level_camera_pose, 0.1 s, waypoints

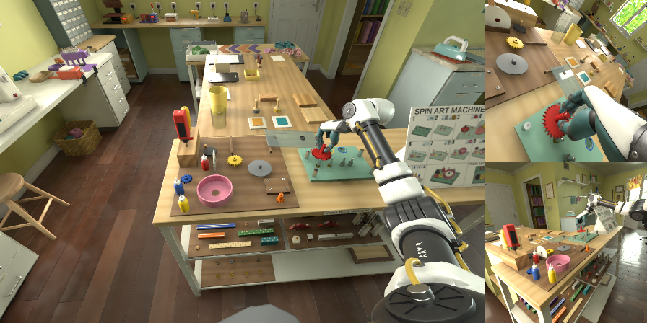R 304 498 606, -1 100 -1, -51 0 86, 8, tips 16 34 124, 24 59 125, 6 56 125, -10 43 56, -22 42 51. Base. Head -23 42. Camera 617, 0 69 73, 100 0 0
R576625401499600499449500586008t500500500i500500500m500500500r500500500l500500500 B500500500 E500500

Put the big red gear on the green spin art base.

R576628402500600500449500586000t500516494i498493498m500492496l501500500 E501499
